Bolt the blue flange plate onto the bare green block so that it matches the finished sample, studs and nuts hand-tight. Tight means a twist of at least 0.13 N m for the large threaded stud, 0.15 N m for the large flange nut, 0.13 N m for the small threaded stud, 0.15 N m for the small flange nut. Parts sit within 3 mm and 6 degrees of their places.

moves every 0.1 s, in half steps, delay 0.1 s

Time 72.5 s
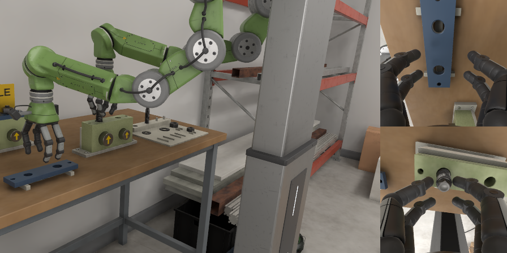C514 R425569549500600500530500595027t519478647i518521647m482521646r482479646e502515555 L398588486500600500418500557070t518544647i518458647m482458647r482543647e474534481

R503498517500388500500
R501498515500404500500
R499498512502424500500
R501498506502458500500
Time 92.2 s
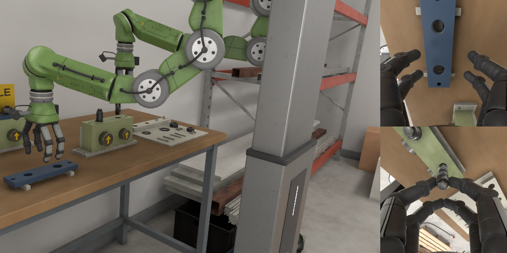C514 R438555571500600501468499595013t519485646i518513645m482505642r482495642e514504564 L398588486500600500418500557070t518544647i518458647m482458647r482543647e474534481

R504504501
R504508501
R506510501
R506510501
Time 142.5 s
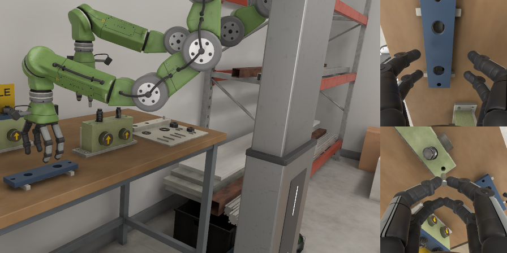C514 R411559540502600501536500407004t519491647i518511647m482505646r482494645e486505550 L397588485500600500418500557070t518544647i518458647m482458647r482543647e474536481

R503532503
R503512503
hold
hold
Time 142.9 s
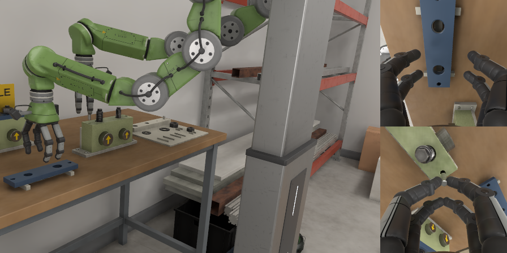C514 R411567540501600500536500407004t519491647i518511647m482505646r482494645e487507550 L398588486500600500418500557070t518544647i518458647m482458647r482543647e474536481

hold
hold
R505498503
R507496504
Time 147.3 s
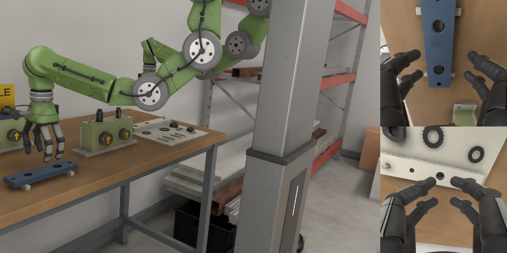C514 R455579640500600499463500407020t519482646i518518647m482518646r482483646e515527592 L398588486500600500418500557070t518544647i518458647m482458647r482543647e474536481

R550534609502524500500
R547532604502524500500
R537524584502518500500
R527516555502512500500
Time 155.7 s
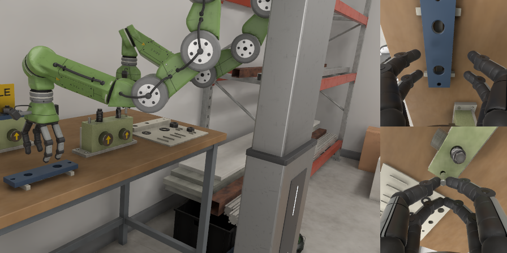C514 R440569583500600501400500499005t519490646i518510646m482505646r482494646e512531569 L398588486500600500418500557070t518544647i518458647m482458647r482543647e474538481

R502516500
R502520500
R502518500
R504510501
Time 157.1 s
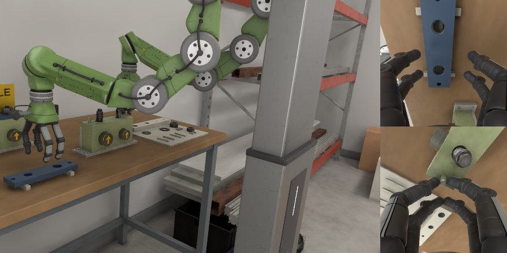C514 R440574583500600501400500500010t519487646i518513646m482507646r482492646e513534569 L397588486500600500418500557070t518544647i518458647m482458647r482543647e474538481

R504458501500496502500t500486501i500514501m500518501r500483501
R507456506500482500500t500487501i500514501m500518501r500482501
R512468513500466500500m500512500
R518488522500438500500t500497500
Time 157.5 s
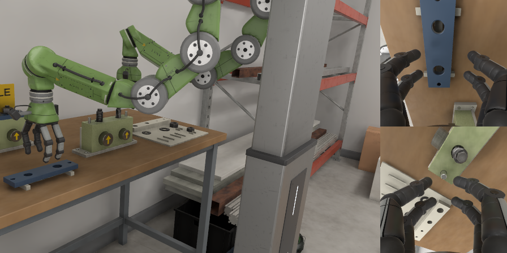C514 R440567584499600501400499494035t519474647i518525647m482523647r482477646e512531569 L397588486500600500418500557070t518544647i518458647m482458647r482543647e474538481

R524508532500412498500
R525518536500398498500
R525522534500394500500
R524526532500392500500
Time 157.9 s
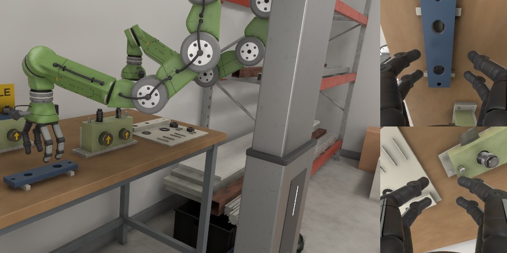C514 R444568590499600500420500440042t519471647i518529647m482528646r482471647e515530571 L398588486500600500418500557070t518544647i518458647m482458647r482543647e474538481

R522528529500392500500
R522530529500392500500
R520532529500392500500
R521534527502392500500
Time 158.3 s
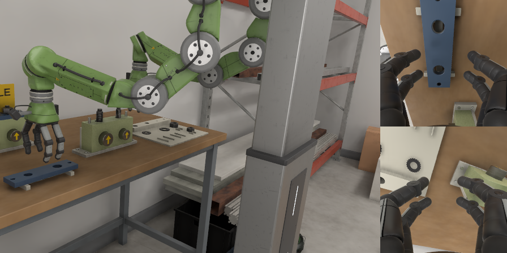C514 R449574596499600499487499401042t519471647i518529647m482529646r482471647e520531573 L398588486500600500418500557070t518544647i518458647m482458647r482543647e474538481

R519534525502392500500
R521536525502392500500
R521536527500392500500
R521536527500392500500
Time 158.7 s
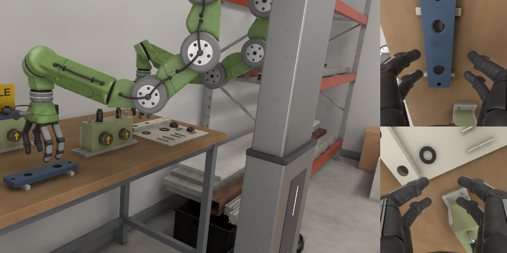C514 R452582602500600499562499422042t519471647i518529647m482529646r482471647e523532574 L398588486500600500418500557070t518544647i518458647m482458647r482543647e474538481

R519534527502390502500
R519534525502392502500
R519534525500398502500
R514526519500418502500
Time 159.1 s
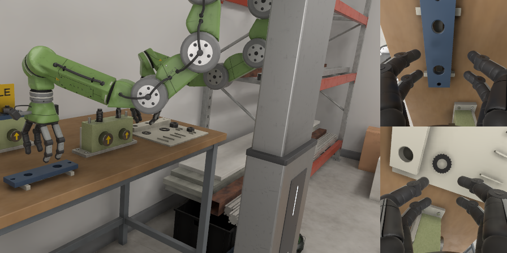C514 R456589607500600500600500490042t519471647i518529647m482529646r482471647e526532575 L398588486500600500418500557070t518544647i518458647m482458647r482543647e474538481

R511518515502440500500
R507508508502468500500
R506504501
R504500499
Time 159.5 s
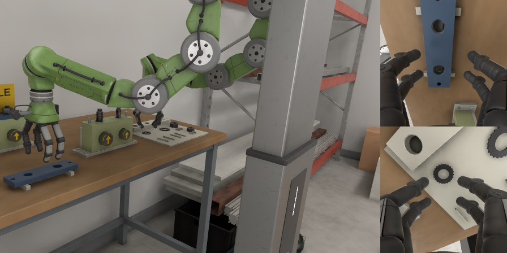C514 R458594610500600500594500535042t519471647i518529647m482529646r482471647e527533576 L398588486500600500418500557070t518544647i518458647m482458647r482543647e474538481

hold
L502500498
L506512493
L509526486500498500500
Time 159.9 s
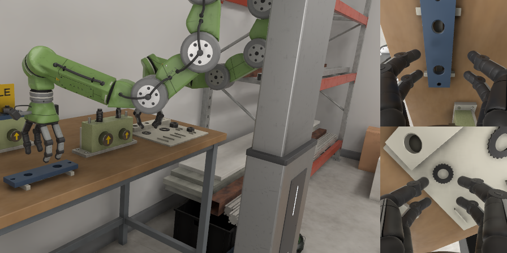C514 R458594610500600500594500535042t519471647i518529647m482529646r482471647e527533575 L398588486500600500418500557070t518544647i518458647m482458647r482543647e474538481

L509540486
L506546491
L505542497
L502534500
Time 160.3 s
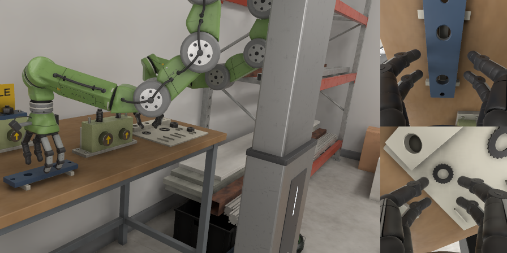C514 R458594610500600500594500535042t519471647i518529647m482529646r482471647e527533575 L399596483501600500417500556070t518544647i518457647m482457647r482543647e475540480

L502518500
hold
hold
hold
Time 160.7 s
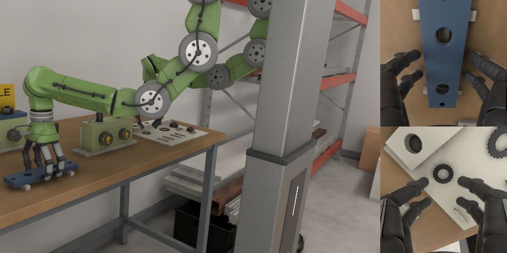C514 R458594610500600500594500535042t519471647i518529647m482529646r482471647e527533575 L399601483500600500417500556070t518544647i518457647m482457647r482543647e476541480

hold
L504498501
L504498499
hold
hold
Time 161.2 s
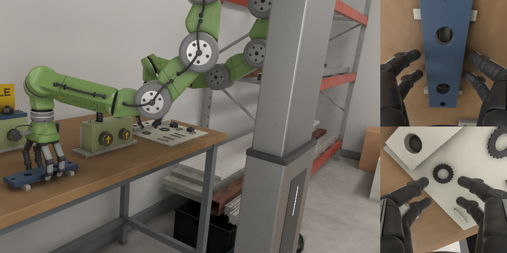C514 R458594610500600500594500535042t519471647i518529647m482529646r482471647e527533575 L399601483500600500417500556070t518544647i518457647m482457647r482543647e476542480

hold
Lt500495500i500505500m500505500r500495500
Lt500489500i500511500m500511500r500489500
Lt500488500i500512500m500512500r500488500
Lt500497499i500505499m500505499r500495499
L504498501t500489497i500517496m500517496r500482496
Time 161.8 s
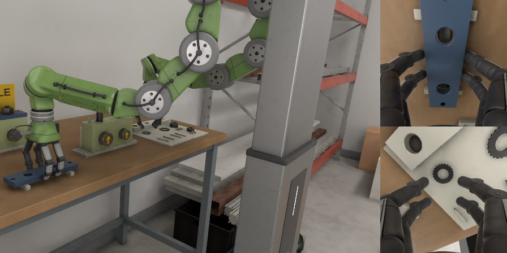C514 R458594610500600500594500535042t519471647i518529647m482529646r482471647e527533575 L399601483500600500417500556053t518535647i518466647m482466647r482535647e476542480

Lt500477493i500532489m500532489r500467489
Lt500471490i500540484m500540484r500458483
Lr500459484
Lm500538485
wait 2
L504478501
L503458503500496502500
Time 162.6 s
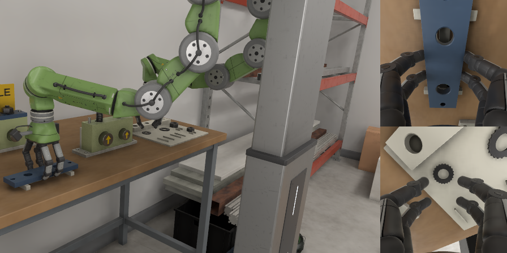C514 R458594610500600500594500535042t519471647i518529647m482529646r482471647e527533575 L399601483500600500417500556049t518533646i518468646m482468646r482533646e476542480

L505436515500478502500
L511418533500456502500
L519414555500430500500
L524414571500410500500
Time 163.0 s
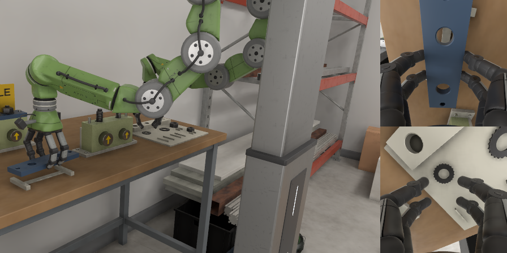C514 R458594610500600500594500535042t519471647i518529647m482529646r482471647e527533575 L401591486500600500410500543049t518533646i518468646m482468646r482533646e477540481

L526418577500400500500
Re498502502 L526416579500396500500e497472522
L526416579500394500500
L528418578500396500500
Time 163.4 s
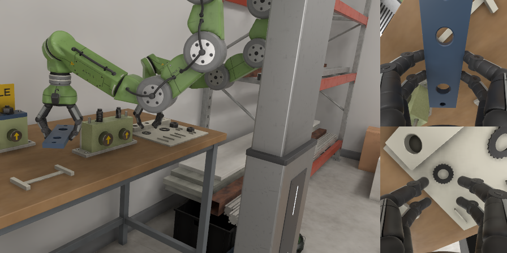C514 R458594610500600500594500535042t519471647i518529647m482529646r482471647e527533575 L406575501500600500403500474049t518533646i518468646m482468646r482533646e478537484

L528426578500400500500
L530434580502400500500
L534452589502400500500
L536470598502398500500
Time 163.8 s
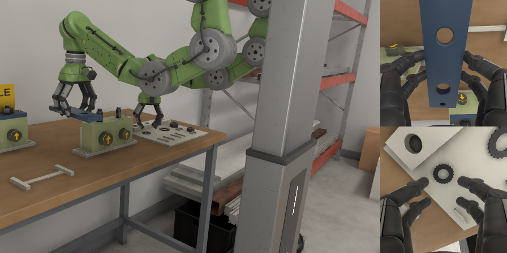C514 R458594610500600500594500535042t519471647i518529647m482529646r482471647e527533575 L412562518499600499447499415049t518533646i518468646m482468646r482533646e478527489

L537482602500396500500
L537488602502396500500
L537492602502400500500
L535492595502406500500
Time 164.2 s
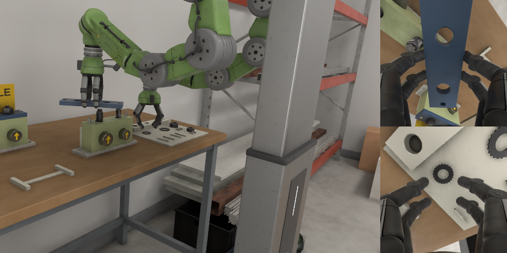C514 R458594610500600500594500535042t519471647i518529647m482529646r482471647e527533575 L419559539500600499520499402049t518533646i518468646m482468646r482533646e478524496

L531492582502418500500
L527496565502432502500
L519500545502450502500
L512500529504466501500
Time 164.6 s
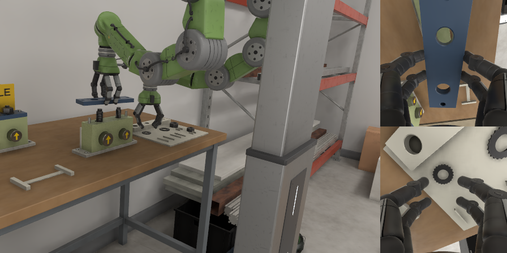C514 R458594610500600500594500535042t519471647i518529647m482529646r482471647e528533575 L426560556500600498573499431049t518533646i518468646m482468646r482533646e477524505

L505496513504482501500
L503494503
hold
hold
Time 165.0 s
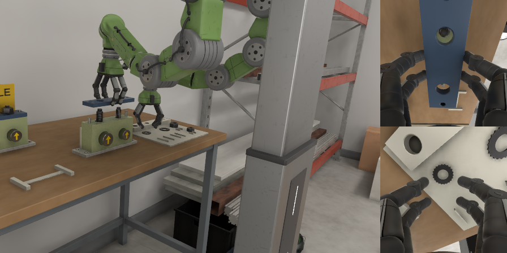C514 R458594610500600500594500535042t519471647i518529647m482529646r482471647e528533575 L427561561500600499583500444049t518533646i518468646m482468646r482533646e476526507

hold
L500502498500502500500
L500512498
L500518498e498510500
